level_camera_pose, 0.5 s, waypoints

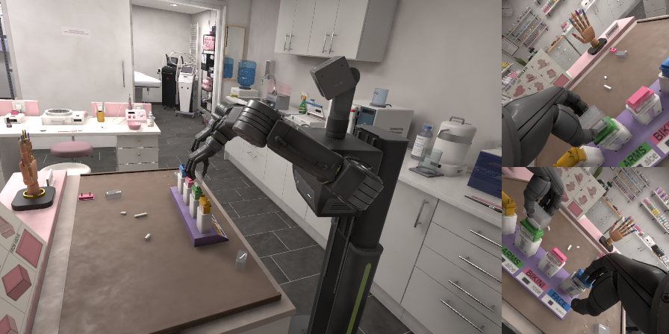R -157 401 1149, 1 100 0, -87 0 -49, 35, tips 13 15 104, 18 63 105, 3 63 105, -10 64 103, -23 66 91. L -149 413 960, 0 100 0, 93 0 36, 24, tips 12 -20 104, 18 -57 105, 4 -58 105, -10 -57 102, -23 -55 92. Base. Camera 1452, 4 35 93, 99 -10 0
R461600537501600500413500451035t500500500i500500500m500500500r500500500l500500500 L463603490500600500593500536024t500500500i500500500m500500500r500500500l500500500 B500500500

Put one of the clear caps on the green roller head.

Rl500500501 L463603489500600500593500536009t502482495i499509497m499504499r500504499
